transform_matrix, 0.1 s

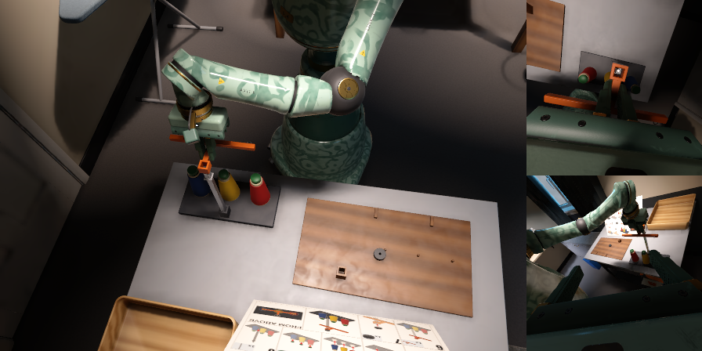R 401 -73 516, 7 91 -40, 96 -18 -23, 110. L 542 258 279, 14 15 -98, 70 -71 -1, 11. Base. Camera 639 762 1020, -19 -45 -87, -83 55 -10
right matrix: 0.281 0.957 0.072 0.401 0.366 -0.176 0.914 -0.073 0.887 -0.231 -0.400 0.516; gripper: 0.110
left matrix: 0.696 0.704 0.140 0.542 0.688 -0.710 0.150 0.258 0.205 -0.009 -0.979 0.279; gripper: 0.011
base: 0.000 0.000 0.000

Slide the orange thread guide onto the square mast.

right matrix: 0.281 0.957 0.072 0.401 0.367 -0.176 0.914 -0.072 0.887 -0.230 -0.400 0.516
left matrix: 0.696 0.704 0.140 0.542 0.688 -0.710 0.150 0.258 0.205 -0.008 -0.979 0.269; gripper: 0.000
